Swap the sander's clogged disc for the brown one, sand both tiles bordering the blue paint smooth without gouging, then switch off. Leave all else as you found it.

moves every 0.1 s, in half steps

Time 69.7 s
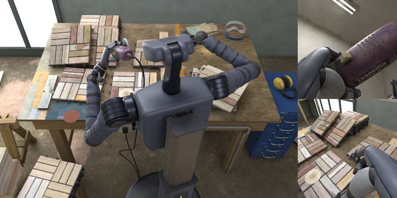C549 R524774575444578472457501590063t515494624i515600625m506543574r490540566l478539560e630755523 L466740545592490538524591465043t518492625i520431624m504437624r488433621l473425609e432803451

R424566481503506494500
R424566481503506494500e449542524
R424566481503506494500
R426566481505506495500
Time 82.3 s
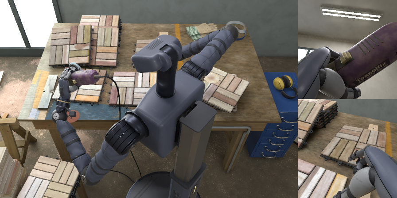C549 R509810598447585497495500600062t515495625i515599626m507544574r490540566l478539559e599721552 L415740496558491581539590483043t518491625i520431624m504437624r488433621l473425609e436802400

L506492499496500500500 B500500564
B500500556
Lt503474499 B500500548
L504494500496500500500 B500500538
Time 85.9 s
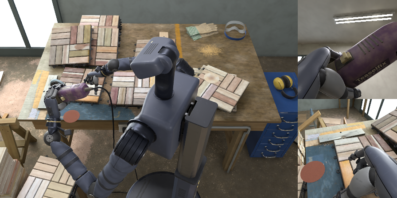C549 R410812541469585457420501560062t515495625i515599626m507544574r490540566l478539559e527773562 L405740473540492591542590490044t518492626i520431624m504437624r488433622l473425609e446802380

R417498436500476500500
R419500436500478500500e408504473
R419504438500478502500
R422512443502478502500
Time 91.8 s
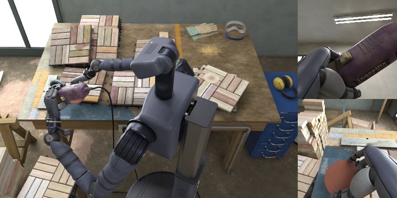C549 R394819539486585449404502528050t516503625i515592626m506545563r490543556l478542551e503773555 L405740473540492591542590490044t518492626i518430624m504437624r488433622l472425609e446802380

R550448574498500502500
R553440563
R557430545496500502500
R561422527494500501500
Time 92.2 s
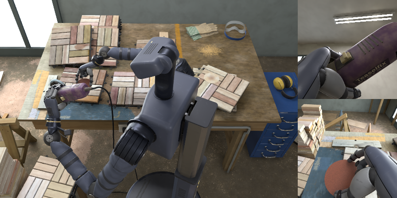C549 R405805552485583447404501529050t516503625i515592626m506545563r490543556l478542551e514767563 L405740473540492591542590490044t518492626i518430624m504437624r488433622l472425609e446802380

R561418513494500501500
R560414505494500503500
R560414501492500503500
R561416499492498501500e556458521
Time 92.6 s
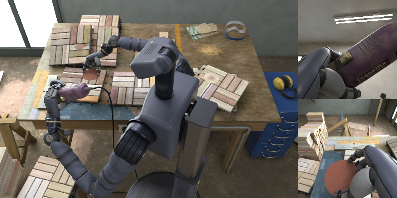C549 R418786553483580443404500529050t516503625i515592626m506545563r490543556l478542551e528760569 L405740473540491591542590490044t518492626i518430624m504437624r488433622l472425609e446802380

R559414499492498501500
R558412501492500503500
R559412499492500503500
R557414497490498503500
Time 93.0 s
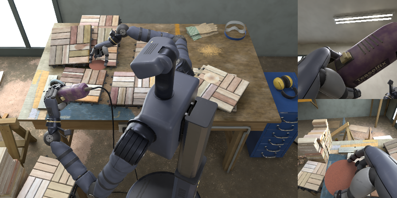C549 R430767553482577439404500529050t516503625i515592626m506545563r490543556l478542551e540751572 L405740473540491591542590490044t518492626i518430624m504437624r488433622l472425609e446802380

R547420491485496508500
R532432482478496514500
R509458475474494519500
R487480470471492521500
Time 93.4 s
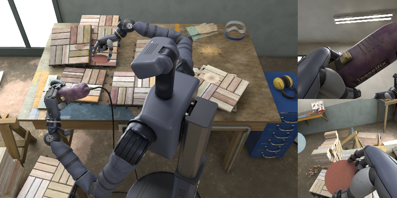C549 R435755548476563426404494526050t516503625i515592626m506545563r490543556l478542551e547747572 L405740473540492591542590490044t518492626i518430624m504437624r488433622l472425609e446802380

R476496467471492521500
R472500466471492521500
R472502466471492521500
R472502466471494521500e472550485 Lt503472499i501510498r500502500
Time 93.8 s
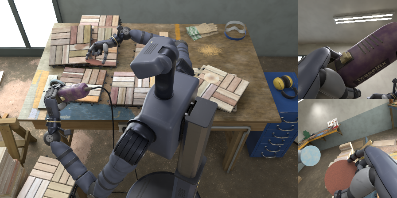C549 R428754540473542413404484522050t516503625i515592626m506545563r490543556l478542551e542757569 L405740473540492591542590490044t518492626i518430624m504437624r488433622l472425609e446802380

R474502467471494521500
R474502465471492521500
R472502464471492521500
R470502464473494521500
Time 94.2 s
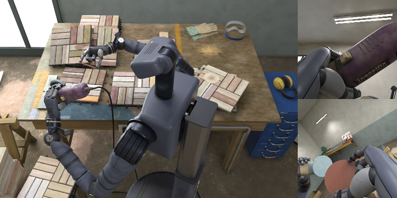C549 R421754533474518405406474521050t516503625i515592626m506545563r490543556l478542551e534770564 L405740473540492591542590490044t518492626i519430624m504436624r488433622l472425609e446802380

R472502464474494519500
R472502464471494521500
R472502463471492521500t499507500i501492500
R470502462473492521500
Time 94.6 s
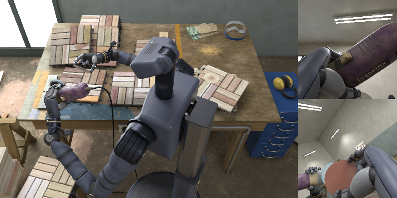C549 R414753525478493403409464523051t515503625i515592626m506545563r490543556l478542551e523784553 L405740473540492591542590490044t518492626i519430624m504436624r488433622l472425609e446802380

R470502462473494521500e440556427
R470502462471494521500e438554414
R470500462471492521500e434544412
R470500462472492519500e435530418
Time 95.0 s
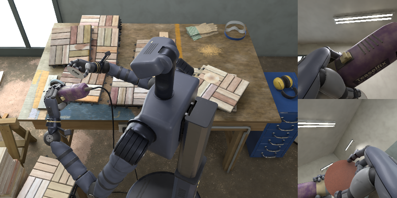C549 R407753517486470406414456527051t515502625i516592626m506545563r490543556l478542551e509795535 L405740473540492591542590490044t518492626i519430624m504436624r488433622l472425609e446802380

R470500462474492519500e440516427
R472500464473494521500e441506435
R477500469478494518500
R483500476484496512500t501509501i500493501
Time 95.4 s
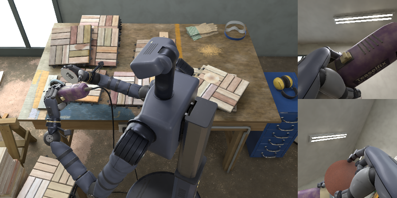C549 R401753510496452413419450531051t515502625i516592626m506545563r490543556l478542551e497797521 L405740473540491591542590490044t518492626i519430624m504436624r488433622l472425609e446802380

R493498487491498507500
hold
R504498498i500491500
hold
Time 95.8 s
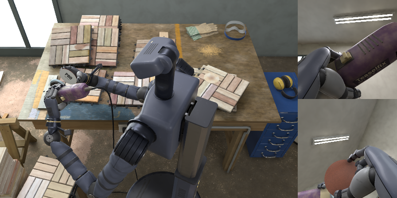C549 R400753509498449414420449532050t515503625i516592626m506545563r490543556l478542551e494797518 L405740473540492591542590490044t518492626i519430624m504436624r488433622l472425609e446802380

hold
B500500494
B500500483
B500500470
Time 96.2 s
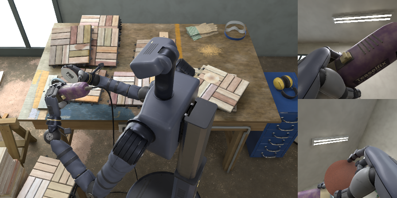C549 R403753512495450414421449535051t515503625i516592625m506545563r490543556l478542551e496797518 L406740476543491590541590489044t518492626i519430624m504436624r488433622l472425609e445802382

R507498505 L507494505 B500500459
B500500449
R506498503 L506492503 B500500441
R504498500 L504492500 B500500434
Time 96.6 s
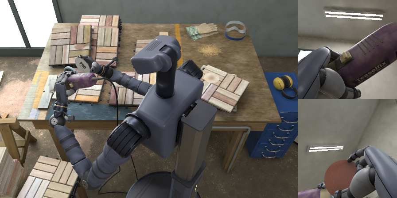C549 R418753532481449416428449547051t515503625i516592625m506545563r490543556l478542551e509797522 L415740496557492582539590482044t518492626i519430624m504436624r488432622l472425609e438802394

R504498500t501509500 L504492500 B500500429
B500500425
B500500424
L506494499 B500500424
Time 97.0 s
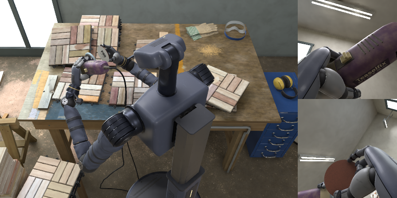C549 R443753554462449423441449562051t516503625i516592625m506545563r490543556l478542551e530797523 L432740520574492566534590474044t518492626i519430624m504436624r488432622l472425609e431802415

Lt504472498r500502499l500503500 B500500427
B500500431
B500500438
Lr500504499 B500500446
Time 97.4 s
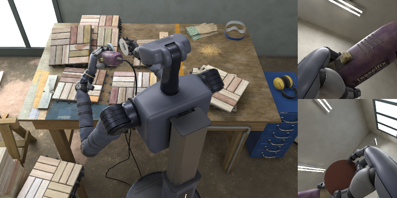C549 R469753569447449432455449573051t516503625i516592625m506545563r490543556l478542551e549797520 L452740537586492550528590467043t518491626i519430624m504436624r488432622l472424609e430802436

B500500455
L498494496 B500500465
R499498494 B500500477
L499492494 B500500489
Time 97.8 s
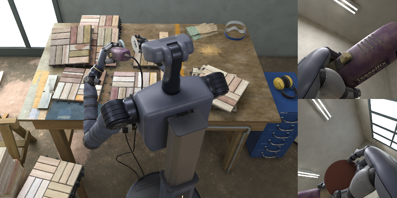C549 R482753573441449437462449577051t516503625i516592625m506545563r490543556l478542551e558797517 L462740543591492541524590465043t518491626i519430624m504436624r488433622l472425609e430802446

R496496496 L497492494
hold
hold
hold
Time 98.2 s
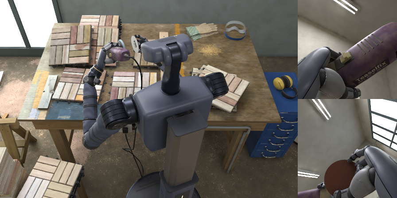C549 R482753573441449437462449577051t516503625i516592625m506545563r490543556l478542551e558797517 L461740543591491541525590465043t518491626i519430624m504436624r488433622l472425609e430802446

hold
hold
hold
hold
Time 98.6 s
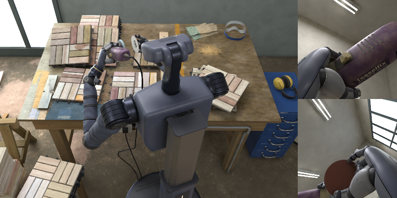C549 R482753573441449437462449577051t516503625i516592625m506545563r490543556l478542551e558797517 L462740543591492541525590465043t518491626i519430624m504436624r488433622l472425609e430802446

hold
hold
hold
hold
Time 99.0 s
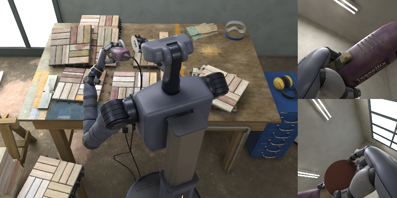C549 R482753573441449437462449577051t516503625i516592625m506545563r490543556l478542551e558797517 L462740543591492541525590465043t518491626i519430624m504436624r488433622l472425609e430802446

hold
hold
hold
hold
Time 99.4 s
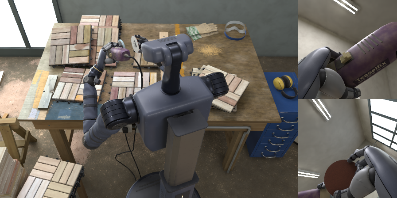C549 R482753573441449437462449577051t516503625i516592625m506545563r490543556l478542551e558797517 L462740543591492541525590465043t518491626i519430624m504436624r488433622l472425609e430802446

hold
hold
hold
hold
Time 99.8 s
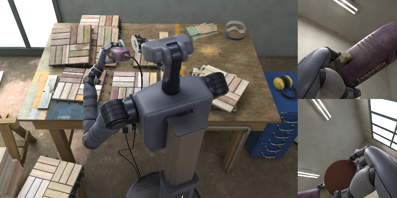C549 R482753573441449437462449577051t516503625i516592625m506545563r490543556l478542551e558797517 L462740543591491541525590465043t518491626i519430624m504436624r488433622l472425609e430802446

hold
hold
hold
hold
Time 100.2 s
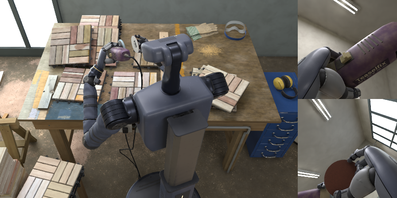C549 R482753573441449437462449577051t516503625i516592625m506545563r490543556l478542551e558797517 L462740543591492541525590465043t518491626i519430624m504436624r488433622l472425609e430802446

hold
Lt503474499l501503500
hold
hold
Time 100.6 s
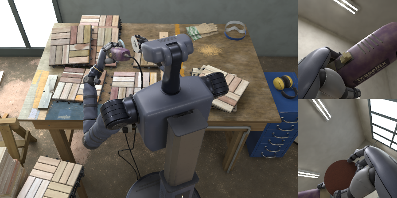C549 R482753573441449437462449577051t516503625i516592625m506545563r490543556l478542551e558797517 L462740543591492541525590465044t518492626i519430624m504436624r488433622l473424609e430802446

hold
hold
hold
hold
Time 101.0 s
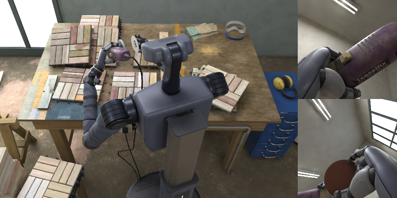C549 R482753573441449437462449577051t516503625i516592625m506545563r490543556l478542551e558797517 L462740543591492541525590465044t518492626i519430624m504436624r488433622l473424609e430802446

hold
hold
hold
hold
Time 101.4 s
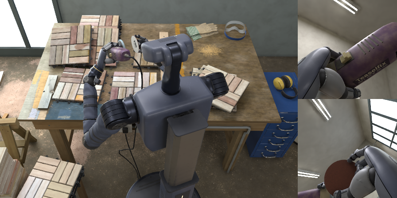C549 R482753573441449437462449577051t516503625i516592625m506545563r490543556l478542551e558797517 L462740543591492541525590465044t518492626i519430624m504436624r488433622l473424609e430802446

hold
hold
hold
R474502485498498496500
